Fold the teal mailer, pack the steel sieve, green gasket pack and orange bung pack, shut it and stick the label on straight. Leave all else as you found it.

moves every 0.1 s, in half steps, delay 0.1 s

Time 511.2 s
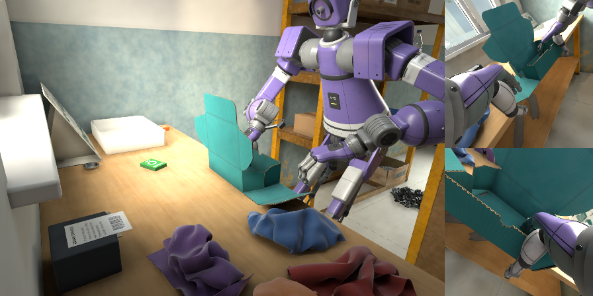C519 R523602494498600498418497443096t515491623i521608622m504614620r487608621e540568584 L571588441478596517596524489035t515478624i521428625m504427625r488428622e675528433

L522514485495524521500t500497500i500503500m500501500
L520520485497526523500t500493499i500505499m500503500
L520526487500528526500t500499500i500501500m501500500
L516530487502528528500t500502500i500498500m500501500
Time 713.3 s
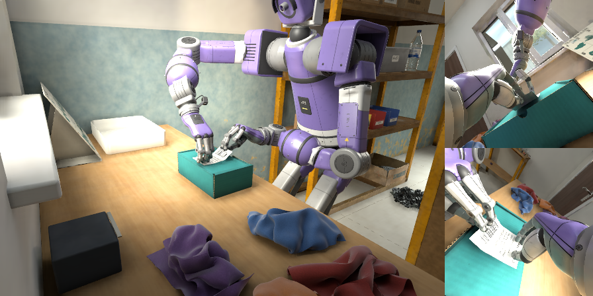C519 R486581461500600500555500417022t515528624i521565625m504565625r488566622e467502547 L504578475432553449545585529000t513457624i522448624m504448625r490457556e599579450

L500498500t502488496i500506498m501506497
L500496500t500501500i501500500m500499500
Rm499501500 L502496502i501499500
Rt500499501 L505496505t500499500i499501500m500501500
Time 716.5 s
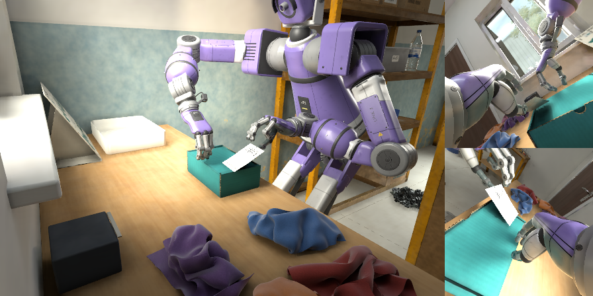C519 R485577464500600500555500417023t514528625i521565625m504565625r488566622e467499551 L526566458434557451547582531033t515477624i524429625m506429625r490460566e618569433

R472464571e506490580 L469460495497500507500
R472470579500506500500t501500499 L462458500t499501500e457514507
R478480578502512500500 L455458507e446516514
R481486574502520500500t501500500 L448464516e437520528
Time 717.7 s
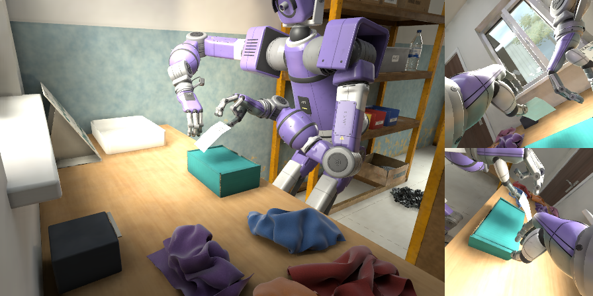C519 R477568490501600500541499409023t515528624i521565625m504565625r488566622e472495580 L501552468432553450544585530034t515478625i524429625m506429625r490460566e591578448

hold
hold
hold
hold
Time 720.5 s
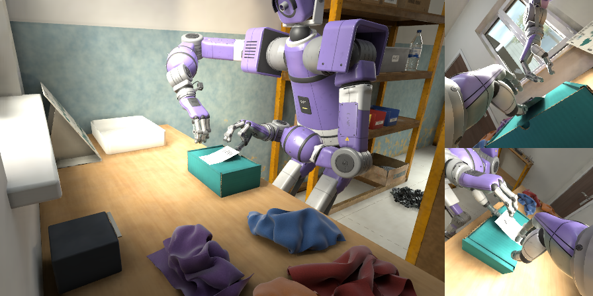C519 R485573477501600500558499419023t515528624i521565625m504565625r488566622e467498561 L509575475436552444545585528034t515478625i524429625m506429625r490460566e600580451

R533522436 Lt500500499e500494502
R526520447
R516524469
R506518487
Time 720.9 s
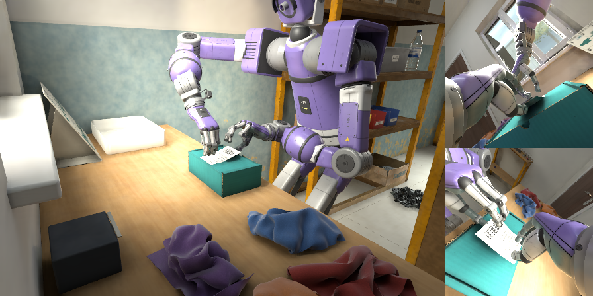C519 R492578464501600500558500418023t515528624i521565625m504565625r488566622e467499548 L510575475436552444545585528034t516477624i524429625m506429625r490460566e600579451

R502516498 Lt499500500
R502516500
R500510500
hold
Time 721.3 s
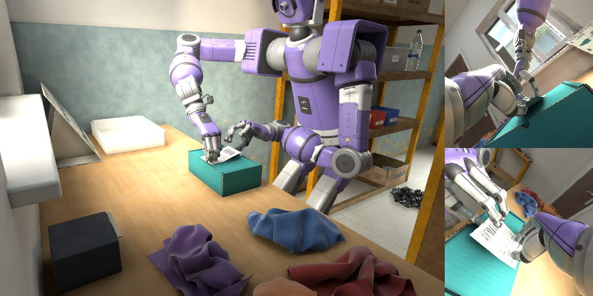C519 R492581463501600500558499418023t516527624i521565625m504565625r488566622e467500547 L510575475436552444545585528034t515478624i524429625m506429625r490460566e600579451

Rt499501500 Lt500500501
hold
hold
hold
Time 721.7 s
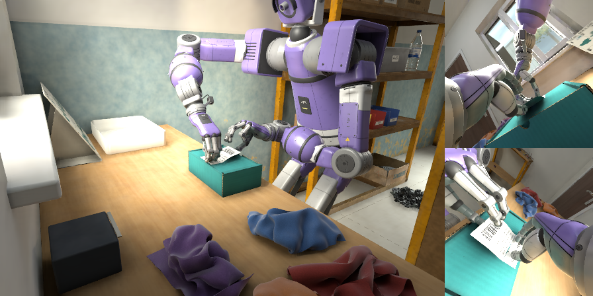C519 R492581463501600500558500418023t516528624i521565625m504565625r488566622e467500547 L510575475436552444545585528034t515478625i524429625m506429625r490460566e600579451

R500506500
Lt500501500
R500508500
R500510500t498501500
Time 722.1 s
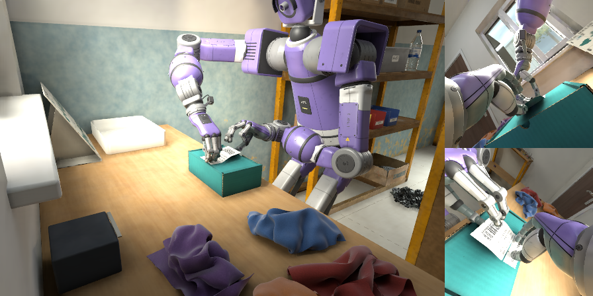C519 R492581463501600500558500418023t516528624i521565625m504565625r488566622e467500546 L510575475436552444545585528034t515478625i524429625m506429625r490460566e600579451

hold
hold
Lt500500499
hold
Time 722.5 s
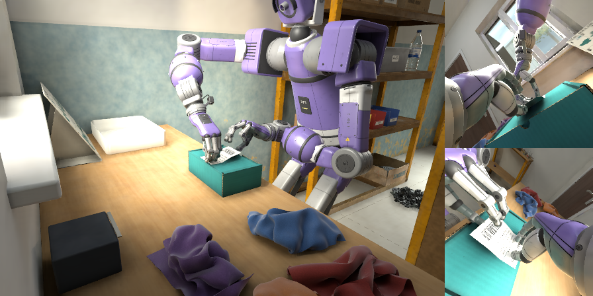C519 R492581463500600500557500418023t516528624i521565625m504565625r488566622e467500546 L510575475436552444545585528035t515478625i524429625m506429625r490460566e600579451

Lt500499499
R500508500
hold
hold
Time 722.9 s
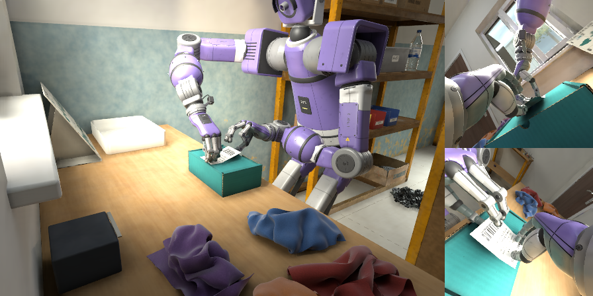C519 R492581463500600500557500418023t516528624i521565625m504565625r488566622e467500546 L510575475436552444545585528034t515478624i524429625m506429625r490460566e600579451

R502508502
R507508503t497502499 Lt500500501
R509508507
R511508508
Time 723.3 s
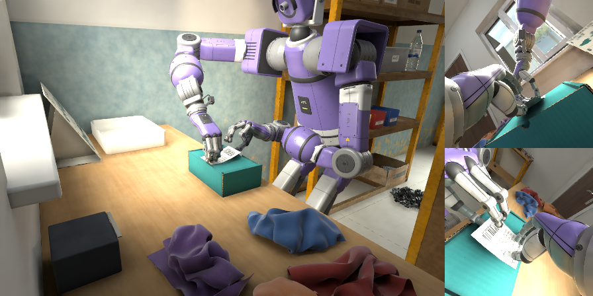C519 R493581464500600500557500418023t512527624i521565625m504565625r488566622e467499547 L510575475436552444545585528034t515478624i524429625m506429625r490460566e600579451

R511508508t501502500
R513508508t504502500
R515508508t505502501
R516508510t506501501
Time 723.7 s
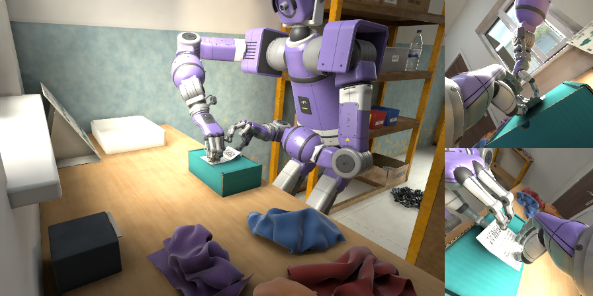C519 R495581465500600500557500418021t511529623i521565625m504565625r488566622e467498547 L510575475436552444545585528034t515478625i524429625m506429625r490460566e600579451

R514508510t506500501 Lt500501500
Rt507499501i501501501
Ri501502501
hold
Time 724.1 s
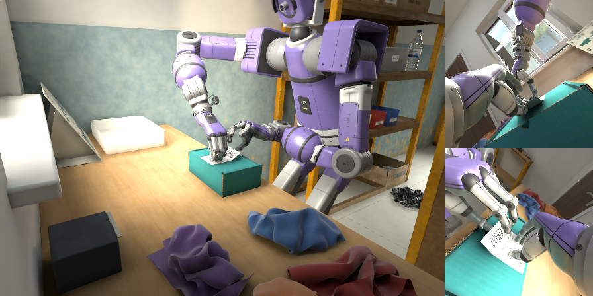C519 R496581465500600499557499418020t515530624i521564625m504565625r488566622e467497547 L510575475436552444545585528035t515479625i524429625m506429625r490460566e600579451

Rt504498501 Lt500499499
R503510504
R501512504t503497501i500503501
R500512502
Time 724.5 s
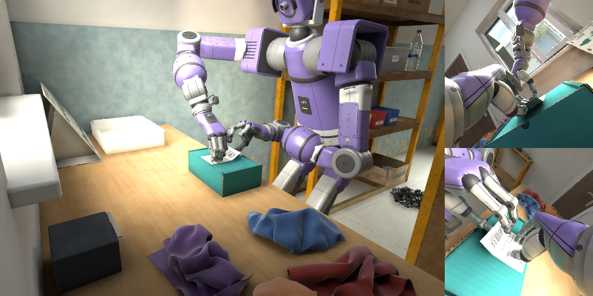C519 R496581465500600499558499418020t516530624i521565625m504565625r488566622e467497547 L510575475436552444545585528034t515478624i524429625m506429625r490460566e600579451

hold
R500514502t503496500 Lt500499500
Rt502496500
Ri499504500
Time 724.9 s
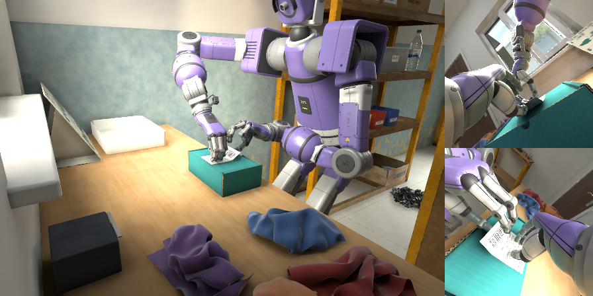C519 R496581465501600499558499418021t516529624i521564625m504565625r488566622e467498547 L510575475436552444545585528034t515478624i524429625m506429625r490460566e600579451

R499512504t502496501
hold
R501512504t501496501i500504501
R501514504t501495501
hold
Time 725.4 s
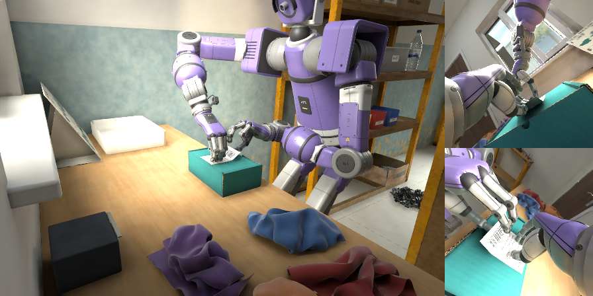C519 R496581465501600499558499418022t516529624i521566625m504565625r488566622e467498547 L510575475436552444545585528034t515478624i524429625m506429625r490460566e600579451

hold
Rt500495501 L502500502
Rt500496501i501503501 L507500505t500500501
Rt499503500i500499500m500499500 L509498507
Rt499505499i500498500 L509498507
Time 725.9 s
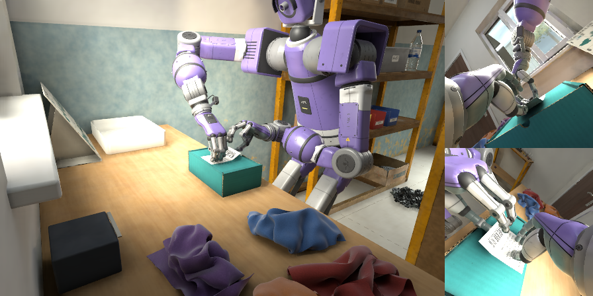C519 R496581465501600499558499418022t517529624i521566625m504565625r488566622e467498547 L511575476436552444545585528035t515479625i524429625m506429625r490460566e601579452

L511498506t499498499
Rt499504499 L511500506
R499512504t500501500 L511500506t500500499
R499512504t500499500 L511500506
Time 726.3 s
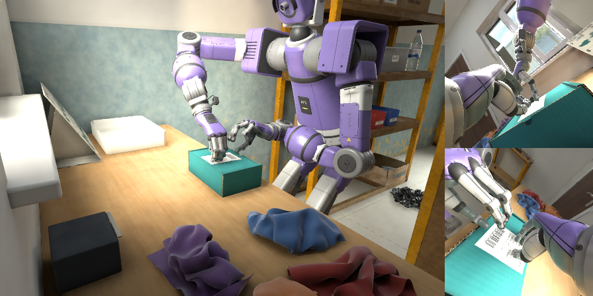C519 R496581465501600499557499418017t516532623i521565625m504564625r488566622e467498547 L513575477436552444545585528033t515477624i524429625m506429625r490460566e602579452

R499514504t500498501i500499500m500501500 L507500505
hold
Rt500497501i501500500
hold
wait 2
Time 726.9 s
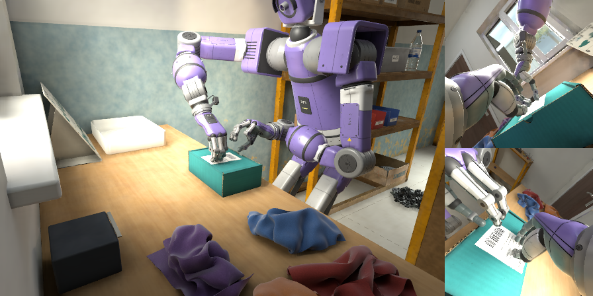C519 R496581465501600499557499418018t516532623i521565625m504565625r488566622e467498547 L514575478436552444545585528034t515478624i524429625m506429625r490460566e603579453

Rm500501501 L513496482
L528494461
L537494450e535480448
L536494446e534476442
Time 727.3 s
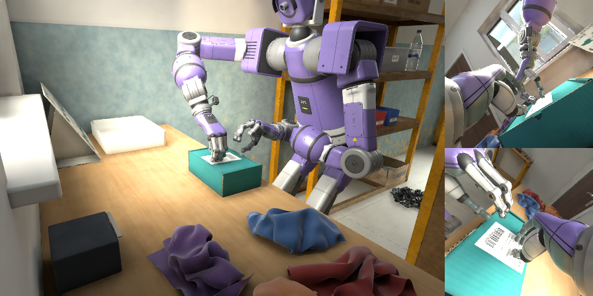C519 R496581465501600499557499418018t516532623i521565625m504564625r488566622e467498547 L519574471436553444545585528034t515478624i524429625m506429625r490460566e608577446

L535492438500502500500e540466431
L535494428500506500500e546452420
Rt499496501 L534494420500512500500e550432403
Ri499500500 L533494412500518500500
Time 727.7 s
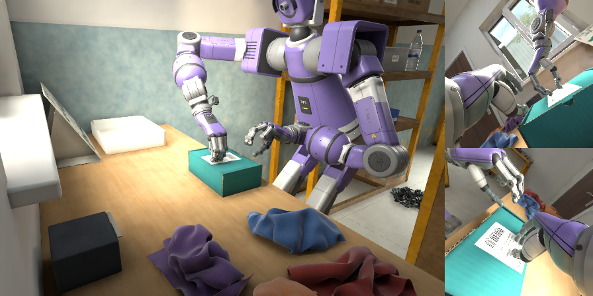C519 R496581465501600499557499418018t516532623i522565625m504564625r488566622e467498547 L527572457433553448546585526034t515478624i524429625m506429625r490460566e618566429

L530494404500522500500
L528496405500524500500
L519496436
L507500479500504500500
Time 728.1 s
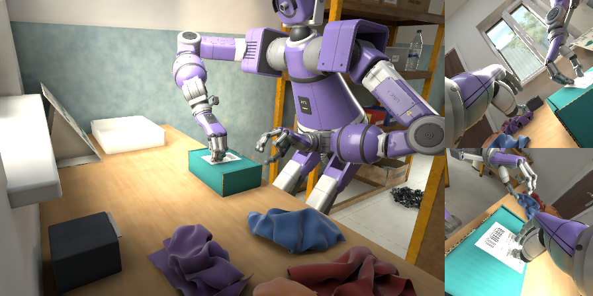C519 R496581465501600499557499418017t516532623i521565625m504564625r488566622e467498547 L533571439426553459550585519034t515478624i524429625m506429625r490460566e628543410

hold
hold
Rt499497501
hold
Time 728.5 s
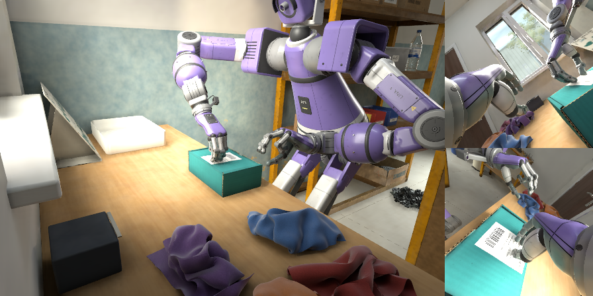C519 R496581465501600499557499418017t516532623i521565625m504564625r488566622e467498547 L533571439426553458549585519034t515478624i524429625m506429625r490460566e628543410

hold
L498502498
hold
L498500500
Rt499496501 L498500500
hold
R507512509
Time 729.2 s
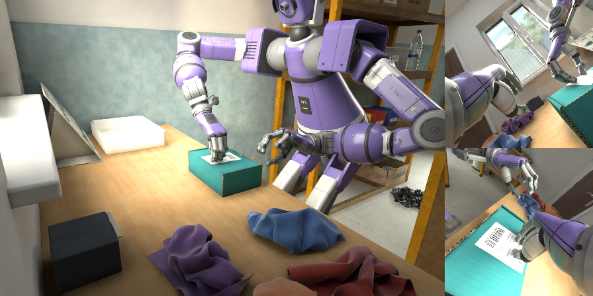C519 R496581465501600499557499418017t516532623i521565625m504564625r488566622e467498547 L533571439426553458549585519034t515478624i524429625m506429625r490460566e628543410

R521512517
R532512523
R534510527
R532510525r500496500
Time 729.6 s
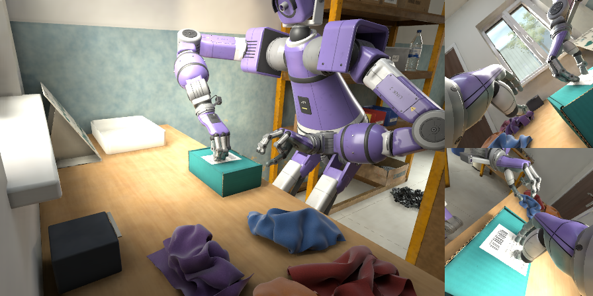C519 R500582468500600499557499418017t511532623i520565625m504564625r488566622e467494547 L532571439426553458549585519034t515478624i524429625m506429625r490460566e628543410

R530508524r499500500
R527508520
R525508518r500502500
R523508517
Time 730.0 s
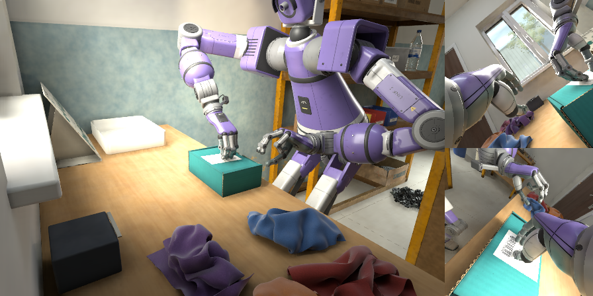C519 R506582472500600499558499418020t512530623i520565625m504565625r487566622e468490546 L532571439426553458549585519034t515478624i524429625m506429625r490460566e628543410

R521508515
R516508512
R514508510
R509508509
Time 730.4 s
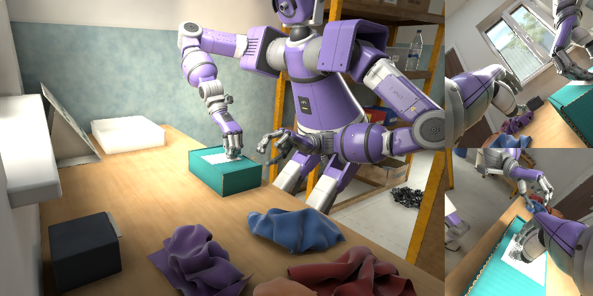C519 R509582474500600499558499418020t512530624i520565625m504565625r488566622e468490546 L532571439426553458549585519034t515478624i524429625m506429625r490460566e628543410

R507508507
hold
R503508506
hold
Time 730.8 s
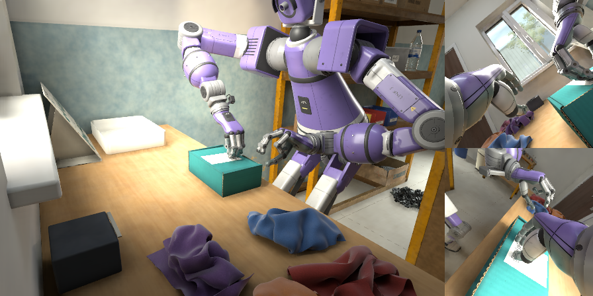C519 R510582475500600499558499418020t512530624i520565625m504565625r488566622e468489546 L532571439426553458550585519034t515478624i524429625m506429625r490460566e628543410

hold
R500496502
R498490500e498504512
R480480491500498500500e495514523
R460474480e495518523
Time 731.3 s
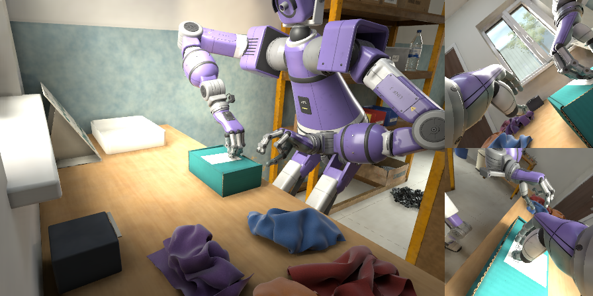C519 R510580475500600500558500418022t515529624i520565625m504565626r488566622e468490549 L532571439426552458549585519034t515478624i524429625m506429625r490460566e628542410

R438478465502496500500t500499500e496526513
R422486453e495536497
R424500455e496538488
R442514464
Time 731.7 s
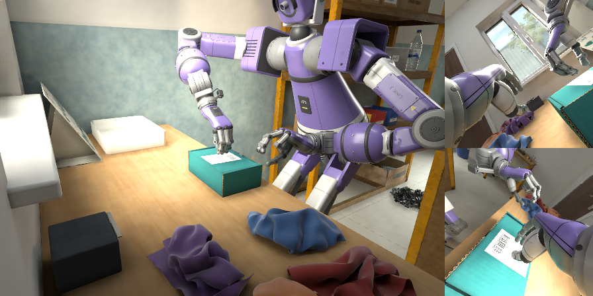C519 R496577467501600501560500420022t515528624i520565625m504565626r488566622e467498549 L532572439426553458550585519034t515478624i524429625m506429625r490460566e628543410

R468516479
R489520492
R498518498
R498516500
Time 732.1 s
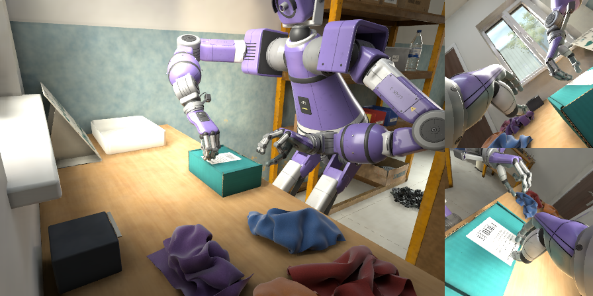C519 R490580463501600501560500420022t515528624i520565625m504565626r488566622e467501547 L532571439426553458550585519034t515478624i524429625m506429625r490460566e628543410

hold
R500506502
hold
Rm500501500
hold
R500508502
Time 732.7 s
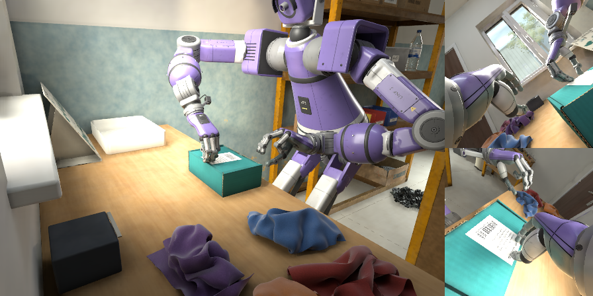C519 R490581463500600501560500420022t515528624i520565625m504566625r488566622e467501546 L532571439426553458549585519034t515478624i524429625m506429625r490460566e628543410

hold
Rt501500501
R500510502
R502510502
R505510503
R509510507t500499500
R514508510
R516508512
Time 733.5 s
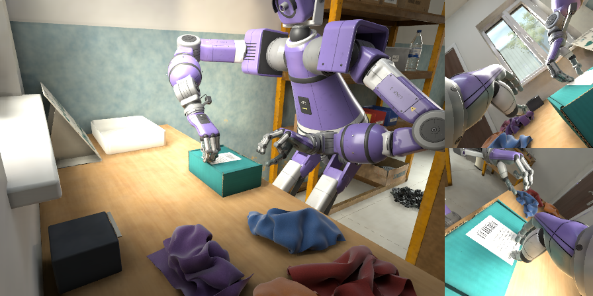C519 R491581463500600501560501420022t512528624i520565625m504566625r488566622e467500546 L532571439426553458550585519034t515478624i524429625m506429625r490460566e628543410

R516508512t504499500
R514508510
Rt505499501
Rt505499501
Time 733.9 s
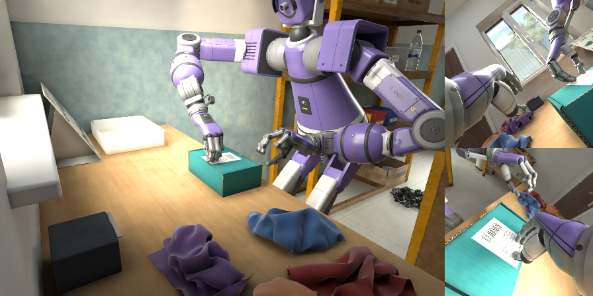C519 R493581465500600501560501420022t513528624i520565625m504565625r488566622e467499547 L532571439426553458549585519034t515478624i524429625m506429625r490460566e628543410

hold
R500500500500500500500t505499501
R500494500t505499501
R500488502
R499478508t498500499
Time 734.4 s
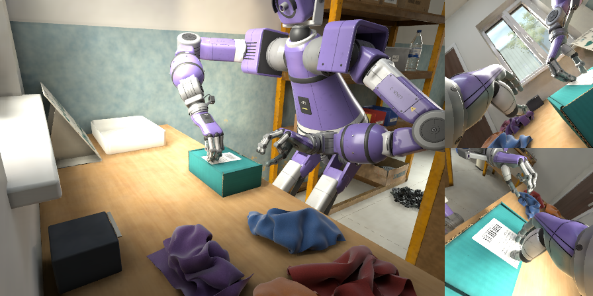C519 R493580465500600501560501420023t518527625i520565625m504566625r488566622e467498547 L532571439426553458550585519034t515478624i524429625m506429625r490460566e628543410

R495470519
R485462547
R475458575t498500500e507488586
R473464585e511494599
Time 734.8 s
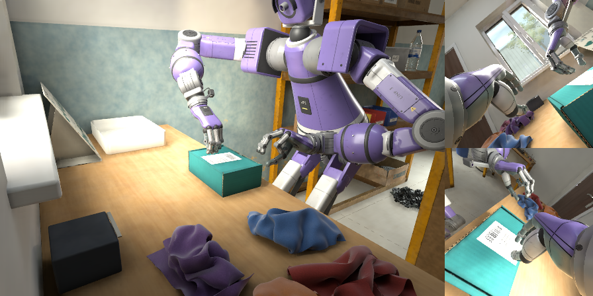C519 R491573472500600500560500420023t516527624i520565625m504566625r488566622e468494559 L532571439426553458549585519034t515478624i524429625m506429625r490460566e628543410

R474470583e518498592
R476472581e523502587
R476476581
R474480583
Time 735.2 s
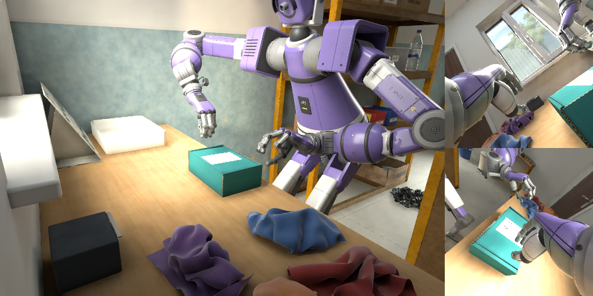C519 R485567490500600500560500420023t515528624i520565625m504566625r488566622e472495579 L532571439426553458549585519034t515478624i524429625m506429625r490460566e628543410

R474482581
R475484585
R478488578
R486494551
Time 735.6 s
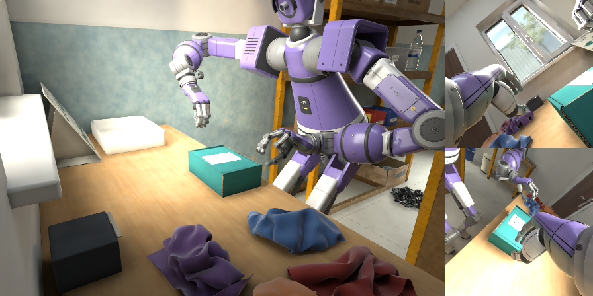C519 R480563507500600500560500420023t515528624i520565625m504566625r488566622e481496596 L532571439426553458549585519034t515478624i524429625m506429625r490460566e628543410

hold
R498502500
hold
R498500502t500497500i501504500m500503500r500503500 Lt500503500i500497500m500496500
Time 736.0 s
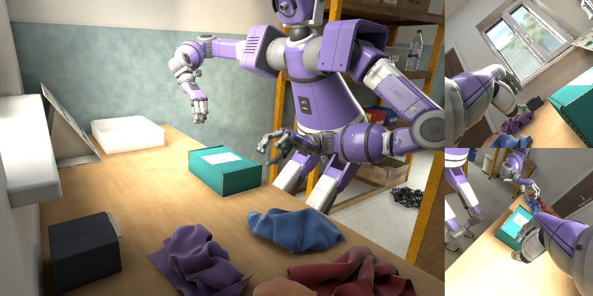C519 R479562512500600500560500420023t515528624i520565625m504566625r488566622e482497597 L532571439426553458550585519034t515478624i524429625m506429625r490460566e628543410

R494492515t500493500i501509500m500508500r500508500 L503498493t500505500i500495500m500494500
R490486526t500497500i500503500m500503500r500503500 L506494485t500503500i500497500m500497500
R489486532t500494500i500506500m500506500r500506500 L507492481t500507500i500494500m500494500
R487486534t500498500i500502500m500502500r500502500 L507494481t500503500i500498500m500498500
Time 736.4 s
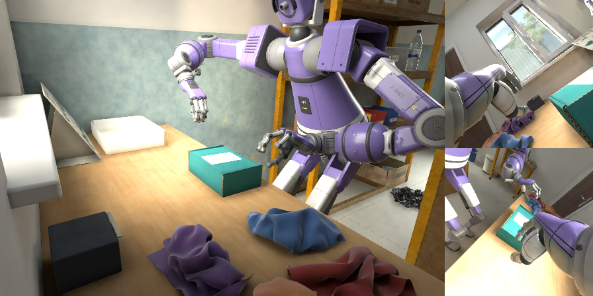C519 R477561515500600500560500420033t515523624i521571625m504571625r488571622e485497601 L533571437426553458550585519042t515482624i524425625m506424625r490460566e629540409

R487484534t500492500i500508500m500507500r500508500 L507494483t500508500i500493500m500493500
R488486530t500488500i500511500m500511500r500511500 L505494483t500509500i500491500m500491500
R493492519t501485500i500514500m500514500r500514500 L504496489
R497498507500500498500r500510500
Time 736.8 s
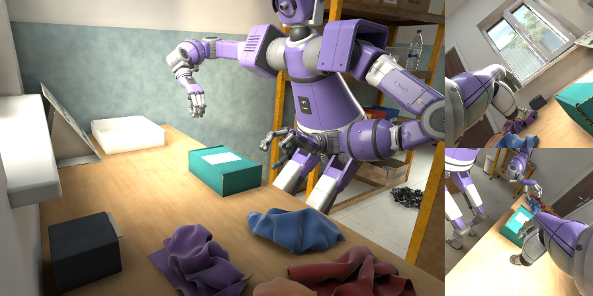C519 R475558522500600500560500420053t515513625i521581625m504581625r488582622e488499605 L535569433426553458550585519060t515491624i524416625m506415625r490460566e631536407

R500500500t500494500
Rt500498500i500502500
hold
hold
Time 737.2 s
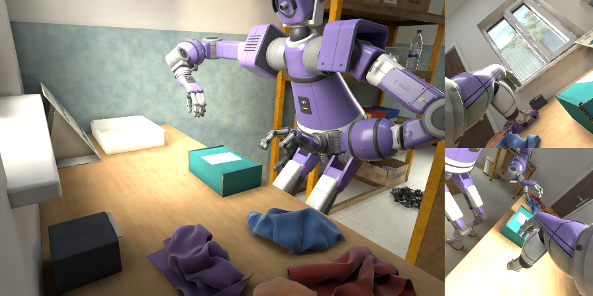C519 R475557523501600500560499420069t515505624i521588625m504588625r488589622e488499605 L535569433426553458550585519065t515493624i524413625m506413625r490460566e631536407

hold
hold
hold
hold
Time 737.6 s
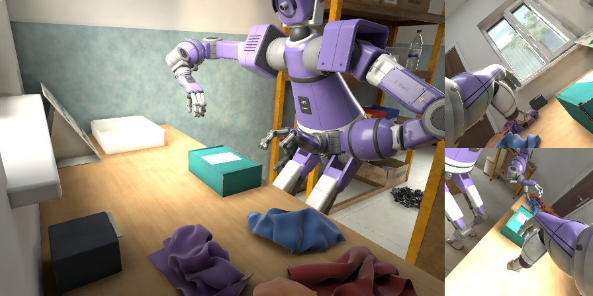C519 R475557523501600500560500420069t515505624i521589625m504588625r488589622e488499605 L535569433426553458550585519065t515493624i524413625m506413625r490460566e631536407

hold
hold
hold
hold
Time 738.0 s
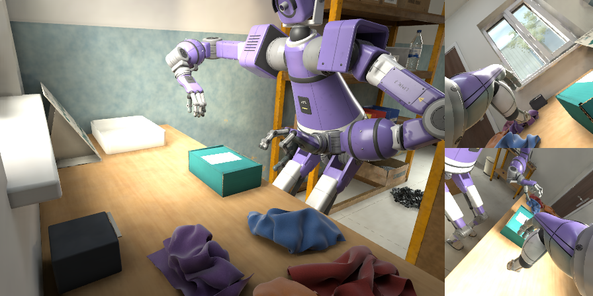C519 R475557523501600500560500420069t515505624i521589625m504588625r488589622e488499605 L535569433426553458550585519065t515493624i524413625m506413625r490460566e631536407

done
